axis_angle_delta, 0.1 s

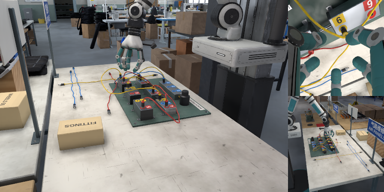R 508 -86 146, 20 11 -97, 97 15 22, 56, tips 0 -36 147, 34 -11 146, 21 29 146, -21 29 146, -34 -11 146. Base. Camera 791 914 437, -31 -87 -39, -94 34 0

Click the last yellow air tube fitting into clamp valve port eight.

position: 2.5 -2.5 0.0; rotation: 0.18 -0.06 -0.98 17.8; gripper: 5.6; thumb: 0.0 0.0 0.0; index: 0.0 0.0 0.0; middle: 0.1 0.0 0.0; ring: 0.0 0.0 0.0; little: 0.0 0.0 0.0
